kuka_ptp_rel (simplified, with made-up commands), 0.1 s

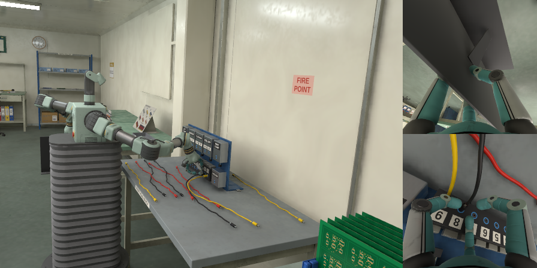R joints 64 50 -64 92 84 -89 -28, 618 -334 55, 44 1 -90, -3 100 0, 33, tips 0 -25 134, 19 11 132, -23 12 133. L joints 78 147 -106 112 -122 68 -136, -64 678 51, -2 25 -97, 3 -97 -25, 0, tips 0 7 146, 5 -6 146, -4 -6 145. Torso joints 373. Base. Camera -180 -2113 650, 40 90 -18, 91 -40 6

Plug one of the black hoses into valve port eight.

R: PTP_REL {A1 1.51, A2 1.48, A3 -0.65, A4 2.94, A5 3.47, A6 -3.24, A7 2.70}
R: GRIP(41.4)
R: SET_thumb({thumb_x 0.0, thumb_y 1.1, thumb_z -0.5})
L: PTP_REL {A1 0.02, A2 0.07, A3 -0.01, A4 -0.01, A5 0.04, A6 -0.04, A7 -0.08}
L: GRIP(57.4)
